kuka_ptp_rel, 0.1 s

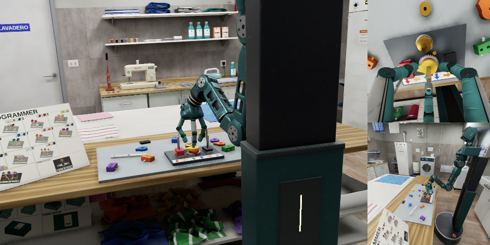R joints -16 7 123 23 -95 152, 409 140 86, 1 0 -100, -59 -81 -1, 51, tips 0 -34 152, 29 17 152, -29 17 152. Torso joints 716. Base. Camera -853 415 473, 96 -18 -23, -20 -98 -5

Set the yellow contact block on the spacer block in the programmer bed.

PTP_REL {A1 0.17, A2 2.13, A3 2.02, A4 0.46, A5 -3.84, A6 1.60}
GRIP(53.5)
SET_middle({middle_x -1.0, middle_y 0.1, middle_z 0.0})
